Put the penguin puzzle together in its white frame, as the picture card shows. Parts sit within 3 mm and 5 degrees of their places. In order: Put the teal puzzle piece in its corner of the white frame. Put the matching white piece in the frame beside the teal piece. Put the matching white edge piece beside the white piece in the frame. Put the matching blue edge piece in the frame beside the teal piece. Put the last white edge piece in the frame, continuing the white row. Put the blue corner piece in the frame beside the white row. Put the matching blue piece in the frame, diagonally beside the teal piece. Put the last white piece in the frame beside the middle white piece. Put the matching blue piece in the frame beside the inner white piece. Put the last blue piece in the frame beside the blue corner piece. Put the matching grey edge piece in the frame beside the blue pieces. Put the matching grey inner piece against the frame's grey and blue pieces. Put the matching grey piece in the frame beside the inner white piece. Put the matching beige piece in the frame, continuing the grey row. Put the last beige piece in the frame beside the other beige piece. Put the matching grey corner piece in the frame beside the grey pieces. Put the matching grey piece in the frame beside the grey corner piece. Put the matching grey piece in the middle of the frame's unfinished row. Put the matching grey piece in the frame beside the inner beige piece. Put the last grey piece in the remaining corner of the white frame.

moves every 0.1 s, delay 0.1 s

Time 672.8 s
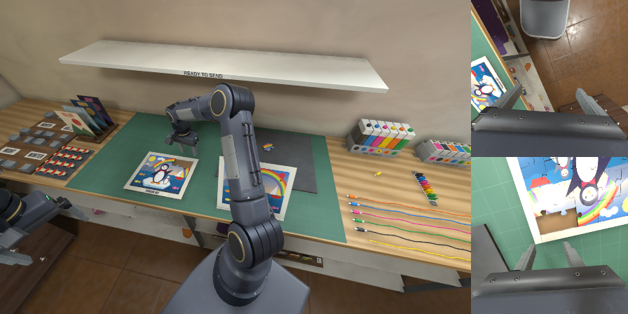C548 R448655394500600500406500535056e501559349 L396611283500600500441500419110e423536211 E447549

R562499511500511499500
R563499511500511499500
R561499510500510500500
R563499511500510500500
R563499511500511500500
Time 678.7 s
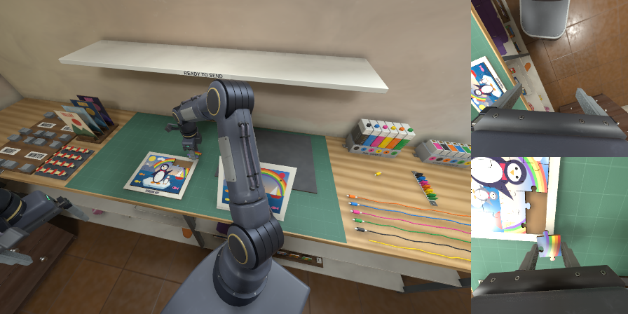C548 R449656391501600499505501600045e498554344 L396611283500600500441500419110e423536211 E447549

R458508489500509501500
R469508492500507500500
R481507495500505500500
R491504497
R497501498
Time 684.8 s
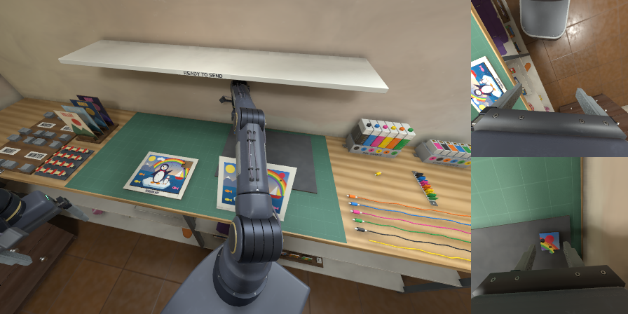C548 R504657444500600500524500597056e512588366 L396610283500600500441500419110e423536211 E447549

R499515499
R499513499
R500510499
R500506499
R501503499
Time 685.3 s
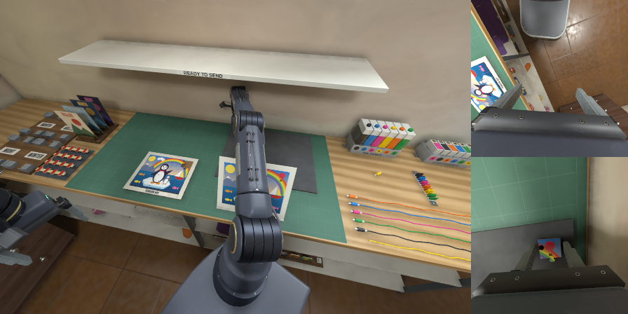C548 R503664444500600500524500597056e512591367 L396610283500600500441500419110e423536211 E447549

R500500499
hold
hold
R500499498500499500460
R500499498500499500460
R500498499500500500460
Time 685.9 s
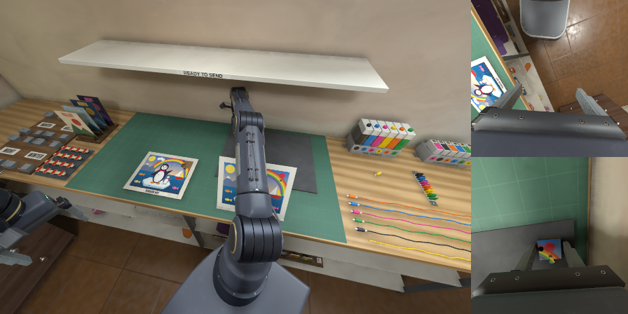C548 R503665444500600500523500597056e512591367 L396610283500600500441500419110e423536211 E447549

R501498499501501500460
R501499499500500500490
R500498498500500500490
R499496498500500501490
R500489498
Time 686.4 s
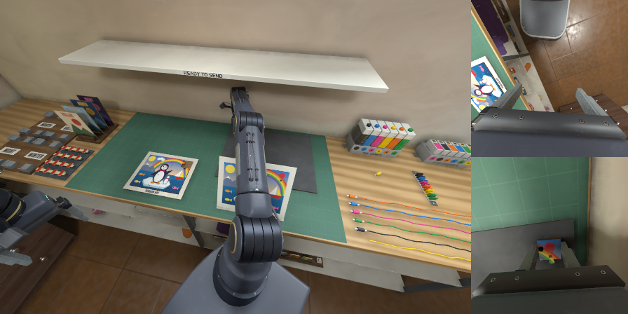C548 R503665444500600500523500597045e512592367 L396610283500600500441500419110e423536211 E447549

R499483497500495500500
R495480494500489500500
R491482490500481500500
R488485486500473500500
R484490483500466500500e503478491
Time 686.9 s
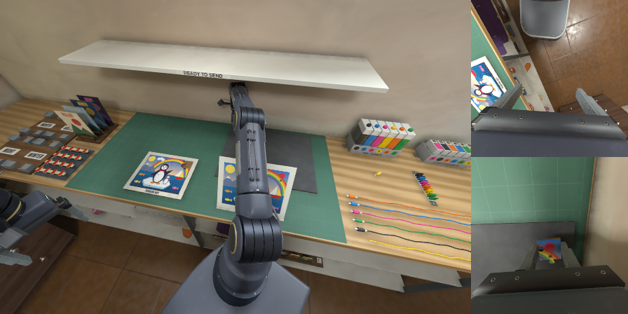C548 R501657442500600500508500600045e512585365 L396610283500600500441500419110e423536211 E447549

R482493482500461500500
R481496481500458500500
R481498481500457500500
R480499480500457500500
R480499480500458500500
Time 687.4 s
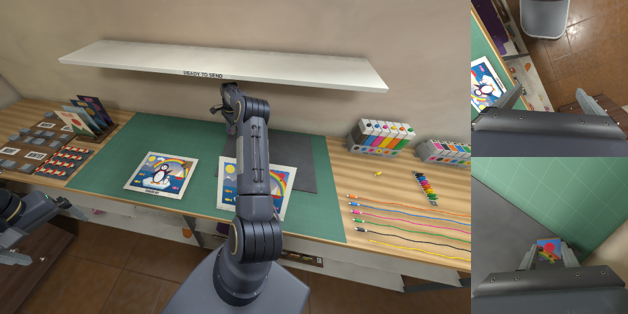C548 R492655434500600500443500582045e513574361 L396610283500600500441500419110e423536211 E447549

R481498481500458500500
R482498481500458500500
R481499481499457501500
R481499480499457500500
R481499481500458500500e504495497
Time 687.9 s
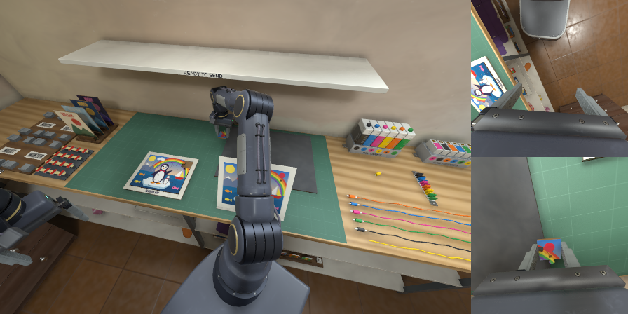C548 R482655424500600500402500519045e514568357 L396610283500600500441500419110e423536211 E447549

R480498480500458500500e504495497
R482498481500458500500e503496497
R482499481500458500500e501497497
R481499481500458501500e501498498
R481499481500458501500e500499499
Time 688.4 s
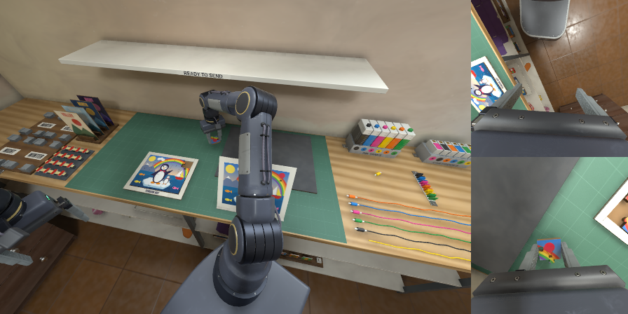C548 R473655414500600500416500446045e515566356 L396611283500600500441500419110e423536211 E447549

R481499481500458500500e500500500
R481499481500459500500
R481499481500459500500
R482499481500459500500
R481498481500458500500
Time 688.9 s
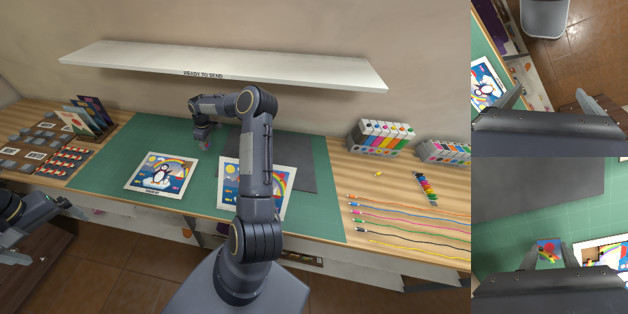C548 R463655405500600500477500403045e515565355 L396611283500600500441500419110e423536211 E447549

R481498481500457500500
R481499482500458500500
R482499481500459500500
R481500480500458501500e498506504
R481501480500458501500e497508505
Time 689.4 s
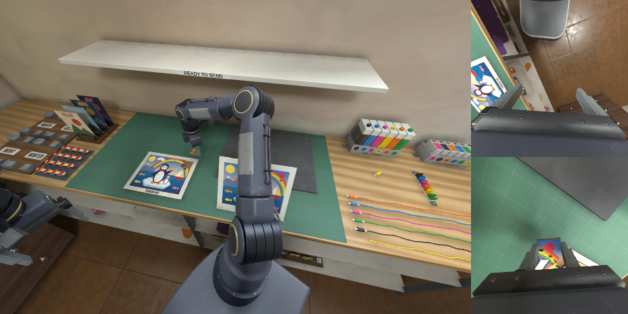C548 R453655396500600500550500414045e513566356 L396611283500600500441500419110e423536211 E447549

R483504482500460500500e495509506
R483506483500463500500
R486508486500469500500
R489509489500476500500
R493508492500484501500
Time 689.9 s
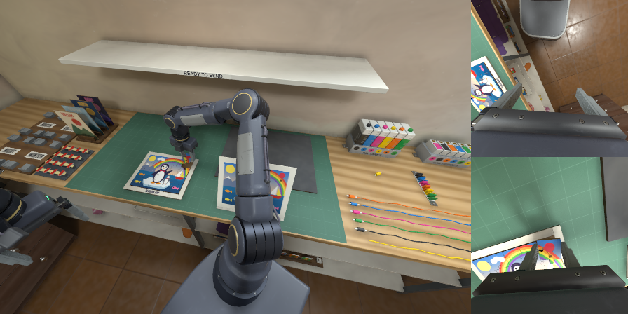C548 R444657387500600500594500465045e511570358 L396611283500600500441500419110e423536211 E447549

R496505495501491501500
R499502497500496500500
R500500498500498500500
hold
hold
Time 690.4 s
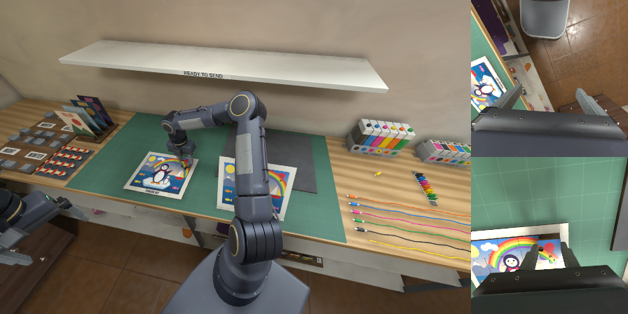C548 R442660385500600500598500482045e510572359 L396611283500600500441500419110e423536211 E447549

hold
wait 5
R500501500
R500504501
R500508501500499500500
R501509500
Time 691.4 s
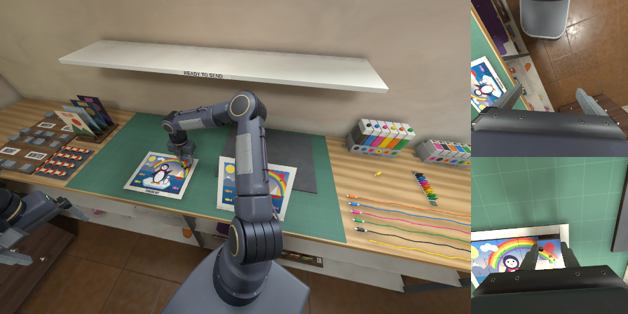C548 R442661385500600500598500482045e510572360 L396611283500600500441500419110e423536211 E447549

R501506499
hold
hold
hold
R500499499500501500526
hold
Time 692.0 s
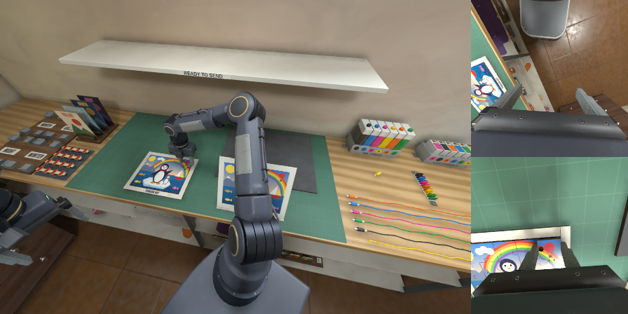C548 R442664385500600500598500482045e509573360 L396611283500600500441500419110e423536211 E447549

hold
hold
hold
hold
hold
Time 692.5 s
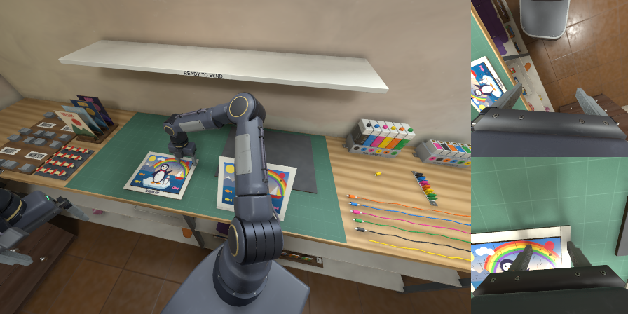C548 R442664385500600500598500482071e509573360 L396611283500600500441500419110e423536211 E447549

R500497499
R500490498
R499478498
R497462496
R492447492e501481488
R487444487e497482488
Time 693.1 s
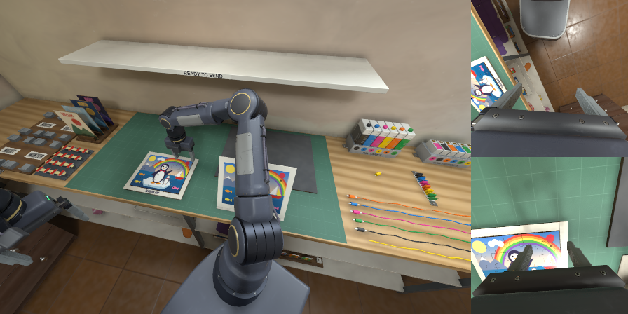C548 R441653384500600500598500482071e510569358 L396611283500600500441500419110e423536211 E447549

R482448482e491485489
R481462481
R482476482
R486486487
R493494492
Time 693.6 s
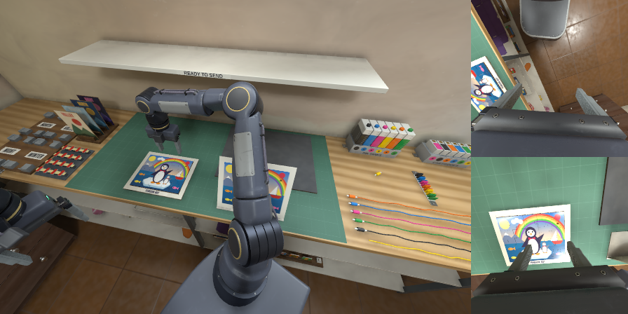C548 R432633376500600500598500482071e506562353 L396611283500600500441500419110e423536211 E447549

R497498495
hold
hold
hold
hold
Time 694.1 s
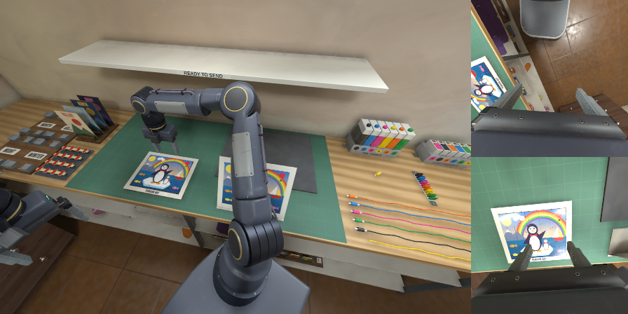C548 R431632375500600500598500482071e505562352 L396611283500600500441500419110e423536211 E447549

hold
hold
hold
hold
hold
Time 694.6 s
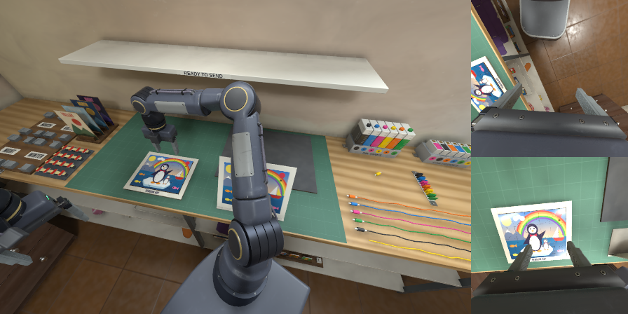C548 R431632375500600500598500482071e505562352 L396611283500600500441500419110e423536211 E447549

done
